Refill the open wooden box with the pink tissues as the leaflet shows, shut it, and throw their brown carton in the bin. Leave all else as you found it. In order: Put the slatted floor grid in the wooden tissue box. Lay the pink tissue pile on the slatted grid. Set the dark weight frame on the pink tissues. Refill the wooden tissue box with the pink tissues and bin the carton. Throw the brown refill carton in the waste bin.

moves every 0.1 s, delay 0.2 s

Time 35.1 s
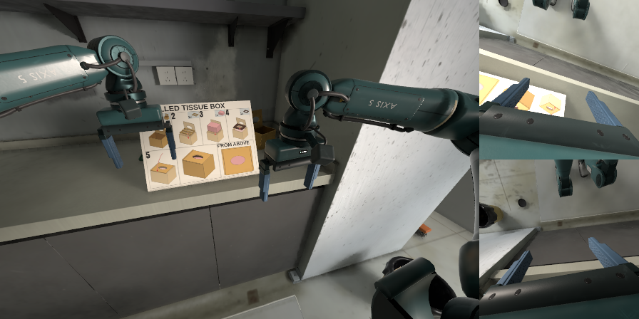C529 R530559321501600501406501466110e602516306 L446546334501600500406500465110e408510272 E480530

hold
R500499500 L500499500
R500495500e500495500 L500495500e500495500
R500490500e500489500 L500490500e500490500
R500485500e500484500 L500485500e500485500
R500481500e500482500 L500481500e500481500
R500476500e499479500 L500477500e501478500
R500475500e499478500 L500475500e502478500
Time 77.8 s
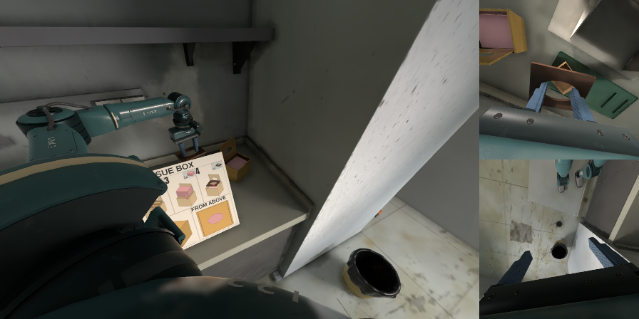C539 R598556249501600500425501566110e621513179 L456597387499600503426501433045e410537327 E541539

Re500500499 L555499509499495498500e537496526
L554507511499495499500
L551513514499495499500
L545524518499495499500
L538531522499495499500
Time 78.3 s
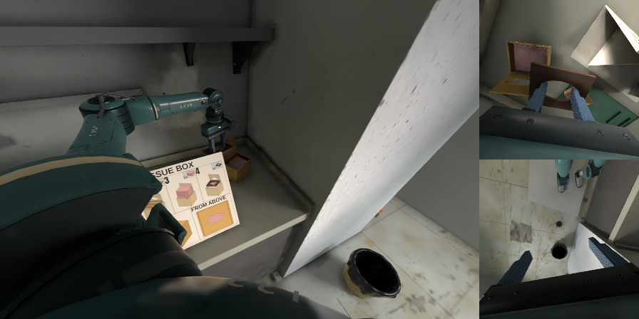C539 R598556249501600500425501566110e621513179 L487599393501600499433500425045e430537340 E541539

L530536524499495499500
L523536525500496498500
L515529520500497499500
L509520514500498499500
L504510508
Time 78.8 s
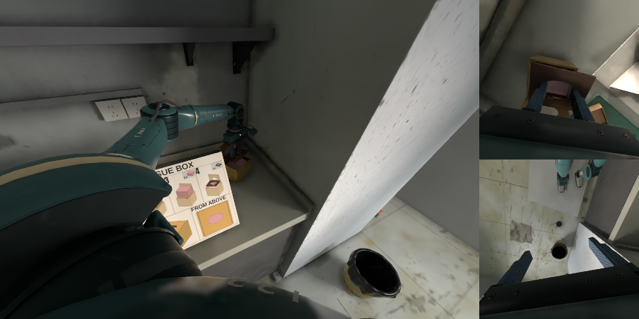C539 R598556249501600500425501566110e621513179 L500615403502600497439499421045e454545346 E541539

L500504503
hold
hold
L500500501
hold
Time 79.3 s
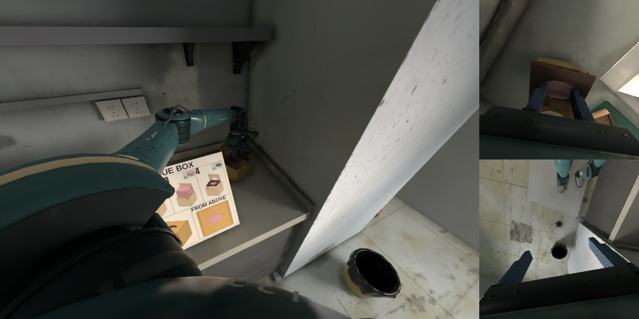C539 R598556249501600500425501566110e621513179 L501618405503600498440500420045e458546346 E541539

hold
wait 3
L499506500500500501500
L498512500
L498515500
L499513500
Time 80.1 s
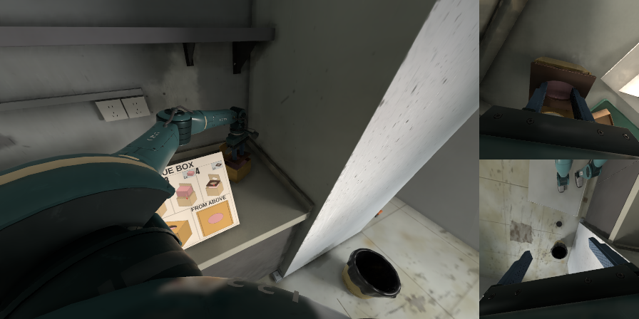C539 R598556249501600500425501566110e621513179 L501620406502600498440500420045e459548346 E541539

L499511500501500500500
L499510501
L497507502
L497504502
L496502503
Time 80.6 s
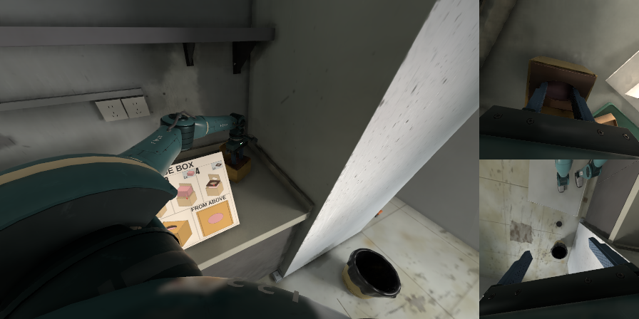C539 R598556249501600500425501566110e621513179 L500626406502600498440500420045e460550346 E541539

L497502502
L498503501
L499504501
L500504500501500502500
L500504500502500503490
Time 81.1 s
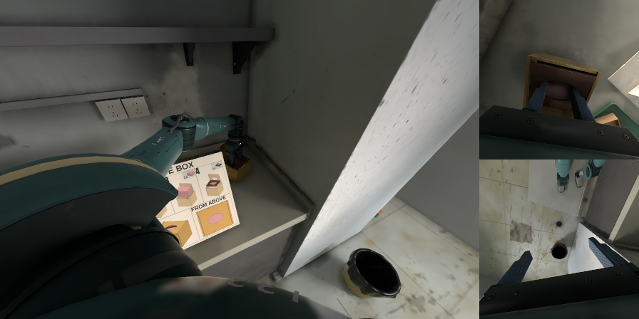C539 R598556249501600500425501566110e621513179 L499628407502600498440500420045e461551346 E541539

L501503500504500505500
L501503500505500506500
L501501500503500505500
L500500500501500502500
hold
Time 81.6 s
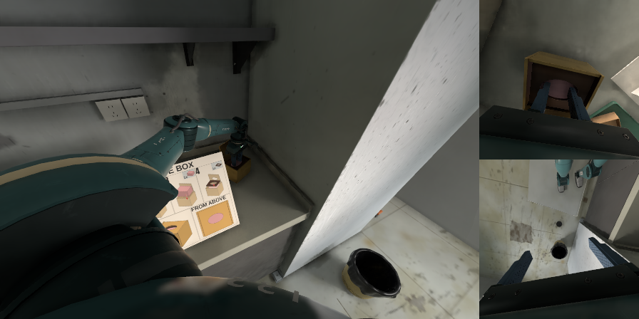C539 R598556249501600500425501566110e621513179 L499629407494600504440500420035e462551346 E541539

hold
hold
hold
L502489498
L504478497
L503471498502494500500
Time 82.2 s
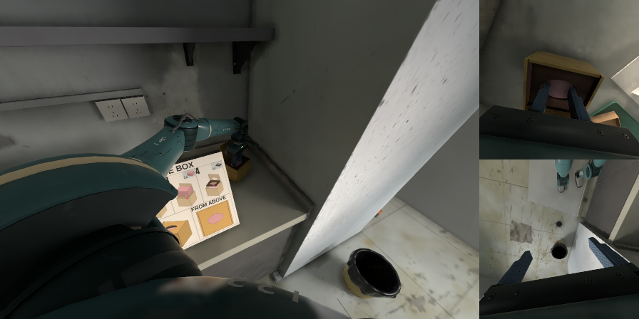C539 R598556249501600500425501566110e621513179 L499629407494600504440500420035e461550346 E541539

L500471500504486501508
L498470502504482501500
L496470504504482501500
L495470504505482501500
L494471504505481501505
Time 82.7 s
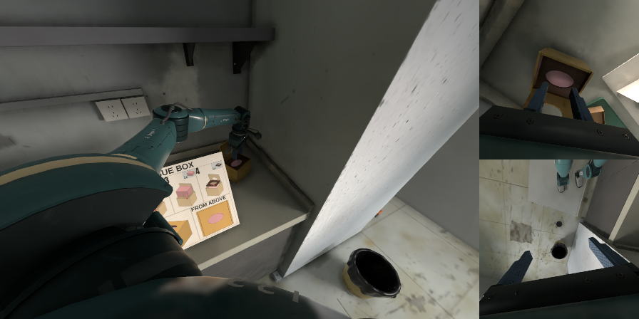C539 R598556249501600500425501566110e621513179 L499614407492599508457504410043e456542347 E541539

L493474505505481501500
L491477508505481502500e500487501
L486483511504482502500
L483488513504482501500
L483494512504484501500
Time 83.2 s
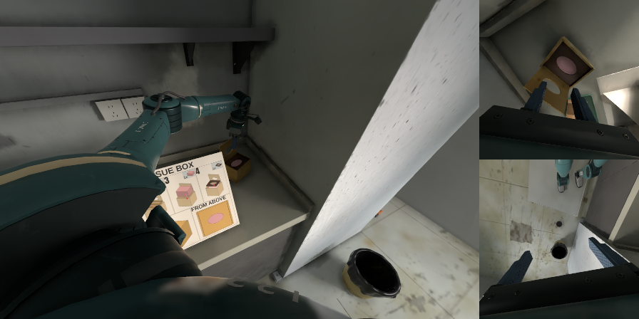C539 R598557249501600500425501566110e621513179 L494599411485598513493512401048e454537347 E541539

L485497511504487501500
L491500507502493501500
hold
hold
L500500500
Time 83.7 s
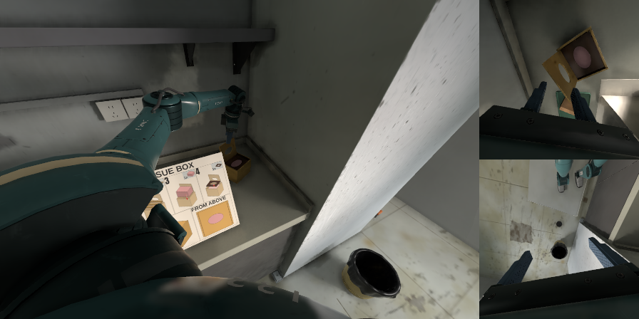C539 R598557249501600500425501566110e621513179 L488598415481597514511517402048e455536347 E541539

hold
hold
L499508502
L498516503501499500500
L502518500501499501500
L507514495502500503500
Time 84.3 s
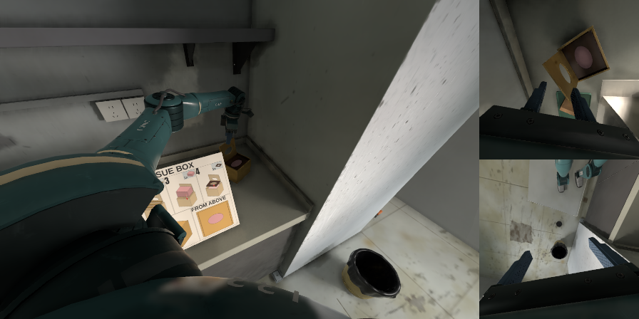C539 R598557249501600500425501566110e621513179 L488602416481597515512518402048e455538347 E541539

L514509490503500504500
L518507486504500504500
L520508484504500504500
L520511485504500505500
L519514486503500505500
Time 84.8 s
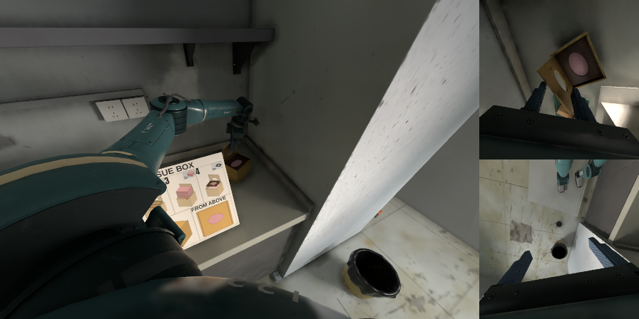C539 R598557249501600500425501566110e621513179 L496607410474594521511524404048e457539347 E541539

L517516487503500505500
L516519489503500505500
L513521490504500504500
L511522492503500503500
L508521494502500503500
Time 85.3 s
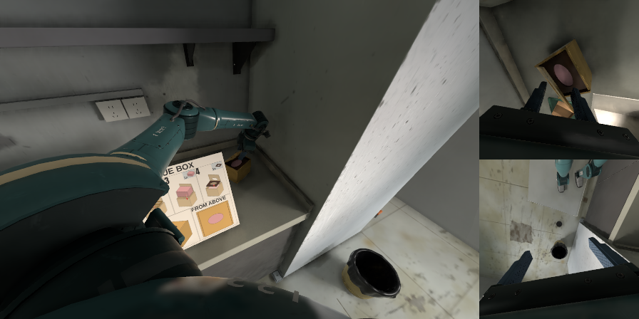C539 R598557249501600500425501566110e621513179 L504617403466590527508531405048e465543347 E541539

L506517495
L505514496
L504510498
L503507498
L502505498
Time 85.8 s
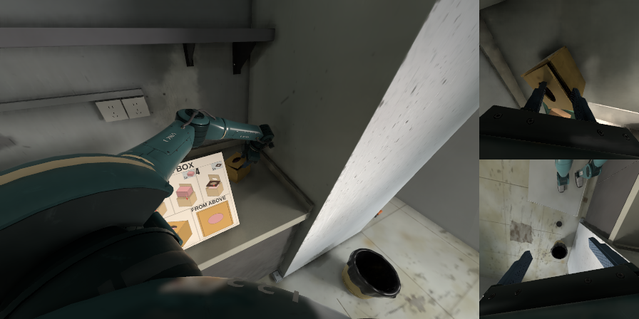C539 R598557249501600500425501566110e621513179 L507625401464589527508532406048e470548346 E541539

L502504498
L503503498
L504501497
L503500498
hold
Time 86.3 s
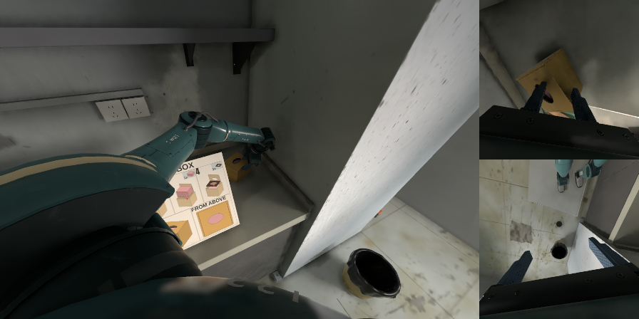C539 R598557249501600500425501566110e621513179 L509626400464589527508532406048e471549346 E541539

hold
L503490497498501497500
L504480495496501494508
L495478496495501493500
L483483497494502493514
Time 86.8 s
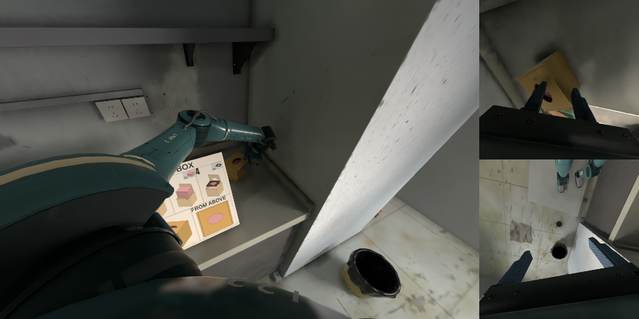C539 R598557249501600500425501566110e621513179 L510622399468591525508529405053e468546346 E541539

L466491500494502494500
L454499502494502494513
L448504501494502494500
L446507498495502494512
L447508496495502495500
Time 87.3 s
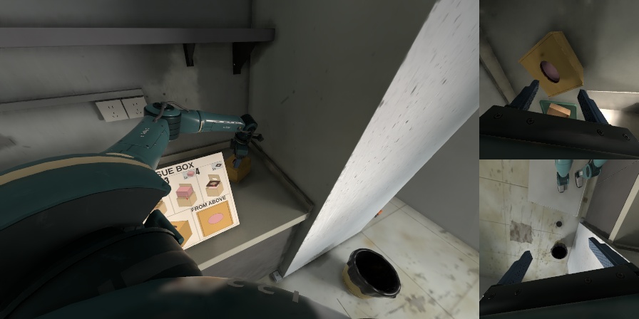C539 R598557249501600500425501566110e621513179 L489619399481597516507518402082e446543345 E541539

L447510494495503495511
L448511492495503495500
L448511492495502495513
L448512491495502494500
L448512491495502494500
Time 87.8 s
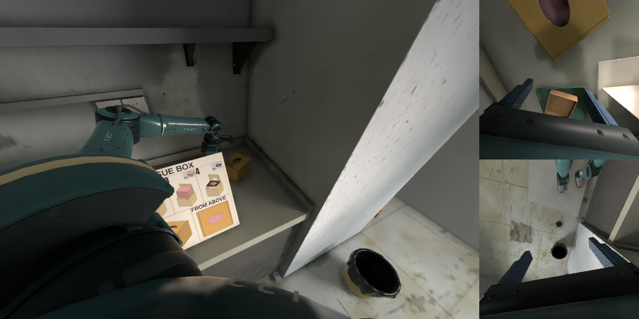C539 R598557249501600500425501566110e621513179 L461624395491599508504509400110e424542337 E541539

L450511491495502495500
L454510492495502496500
L465507494497501497500
L476505496498501498500
L488503498
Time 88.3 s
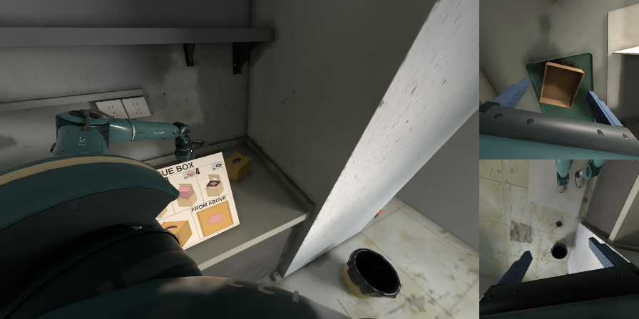C539 R598557249501600500425501566110e621513179 L438629391499600501501501400110e412541329 E541539

L495501499
hold
hold
hold
L501509499500499499500
L501517498
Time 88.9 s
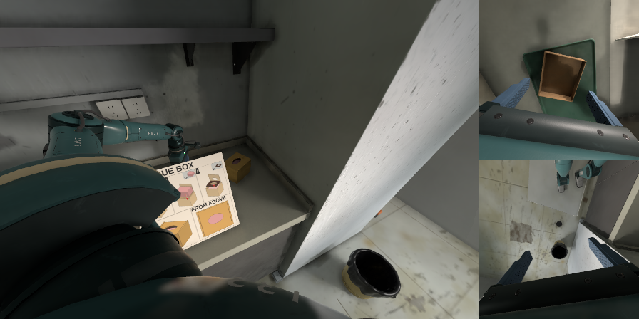C539 R598557249501600500425501566110e621513179 L436630391500600501500501400110e411541328 E541539

L500522498499499500500
L500522499
L500519499
L500515499
L500512500
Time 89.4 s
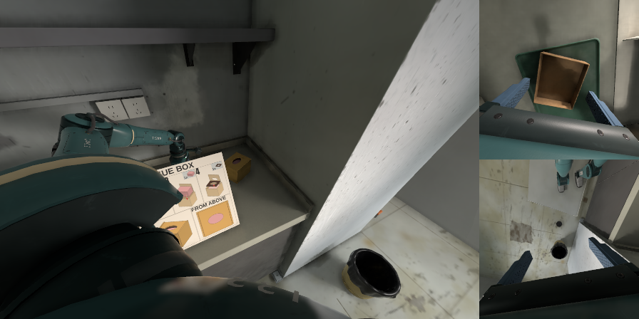C539 R598557249501600500425501566110e621513179 L436640390500600499502499400110e415544330 E541539

L500511500
hold
L500502500
hold
L500500500500500500477
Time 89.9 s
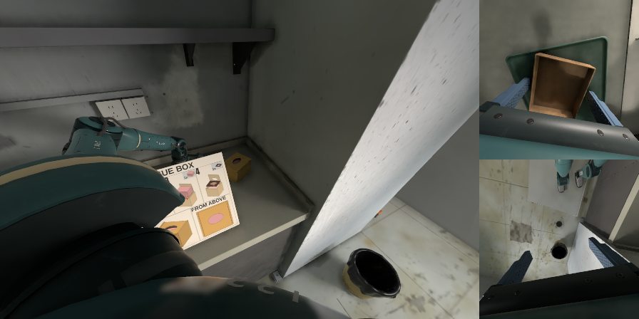C539 R598557249501600500425501566110e621513179 L436644390500600500502500400110e417546332 E541539

hold
hold
hold
hold
hold
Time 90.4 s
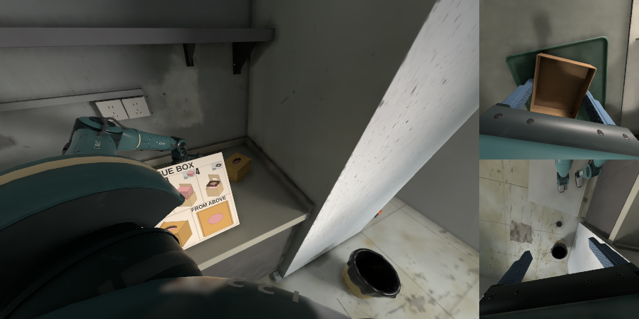C539 R598557249501600500425501566110e621513179 L436644390500600500502500400091e417546332 E541539

L500500500500500500495
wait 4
L500490500
L501479501500501500500
L509471502500504500500
L518468504500509500500
L530467507500511500500
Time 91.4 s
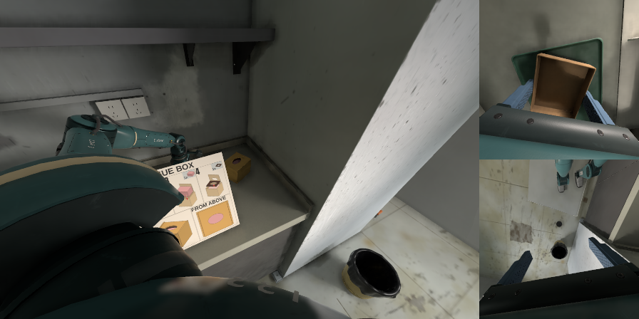C539 R598557249501600500425501566110e621513179 L439635391500600500497500400090e414543330 E541539

L539469508500511500500
L546473508500511500500
L547476508500510500500
L549480507500510500500
L551483505500511500500
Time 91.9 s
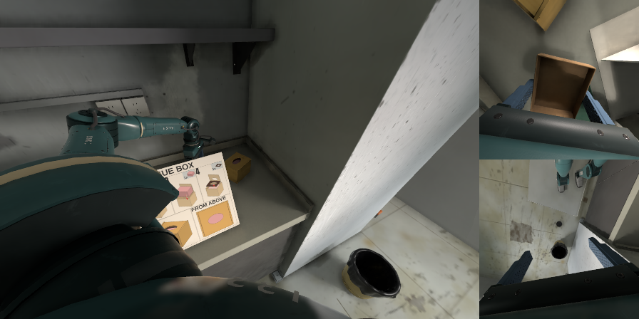C539 R598557249501600500425501566110e621513179 L460620395500600500478500403090e419542334 E541539

L552488502500511500500
L553492499500511500500
L552495494500512500500e528499512
L552497489500513499500e528498511
L550498482500512499500
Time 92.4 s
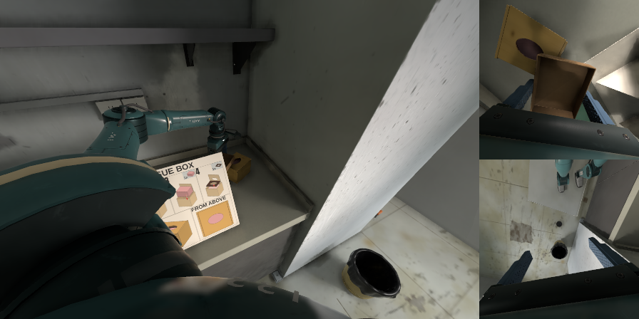C539 R598556249501600500425501566110e621513179 L485615394500600500459500409090e434543342 E541539

L548498476500512500500
L544498471500512500500
L541496466500512499500
L537494462500512499500
L533492459500511500500
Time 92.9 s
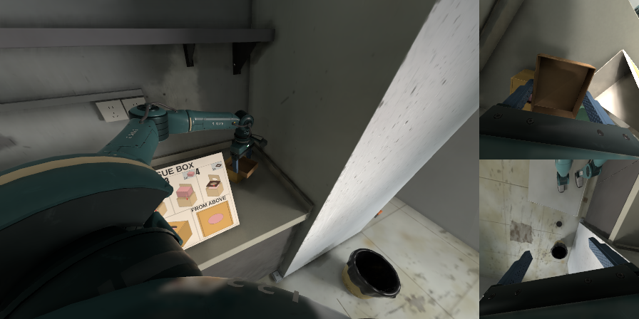C539 R598557249501600500425501566110e621513179 L510614381501600500440500420090e445543345 E541539

L528491455499511500500
L523492452499512500500e509496502
L515493450500512500500e504496501
L508495448500511500500e501496500
L498498450499511500500
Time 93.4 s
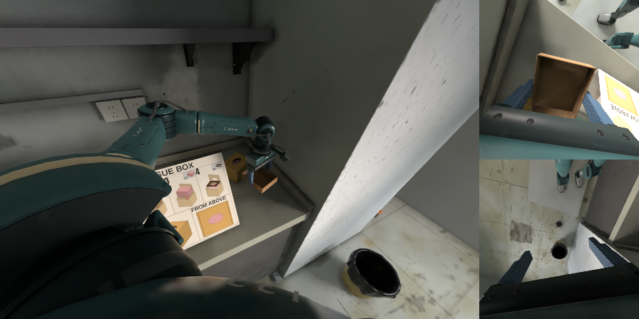C539 R598557249501600500425501566110e621513179 L523610357500600500424501435090e450542346 E541539

L491500454499510500500
L488501465499508500500
L490501477499505500500
L495501489
L499501497500501500500
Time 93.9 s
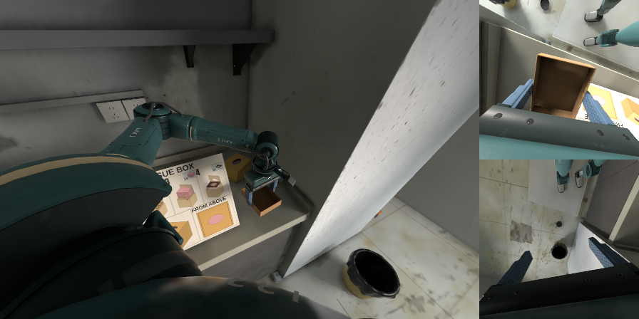C539 R598558249501600500425501566110e621513179 L520610336501600500415501448090e446543345 E541539

L500500500
hold
R500498500 L500497500
B501498496
L500499500 B502494490
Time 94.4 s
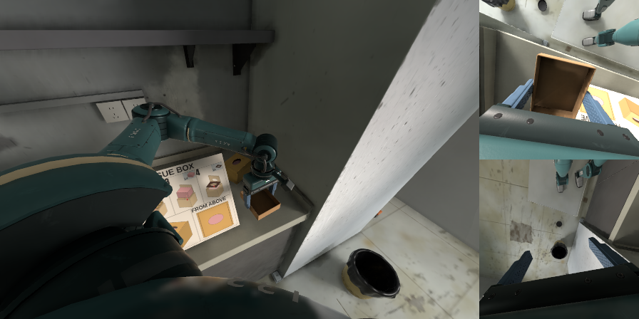C539 R598558249501600500425501566110e621513179 L520610335501600500414501449090e446543345 E541539

B503489482
B504484475
B505480468
B506477461
B506473455
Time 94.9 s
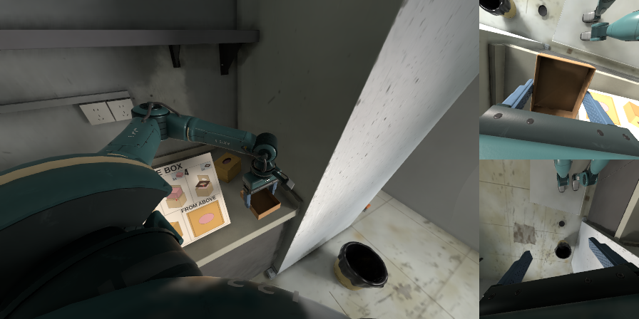C539 R599557249501600500425501566110e621513179 L520610335501600500414501449090e446543345 E541539

B507470450
B507467446
B508465441
B508463439
B508462437
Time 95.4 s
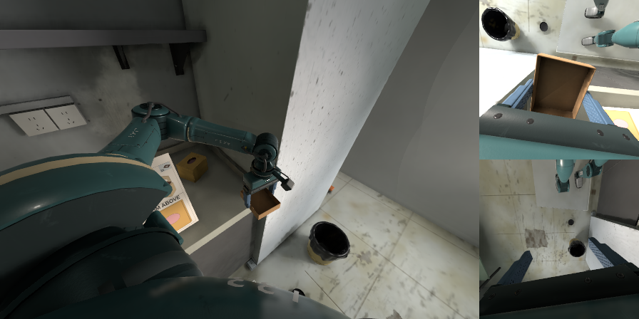C539 R599557249501600500425501566110e621513178 L520610335501600500414500449090e446543345 E541539

B508461436
B509461435
B509461435
B508462437
B508463440
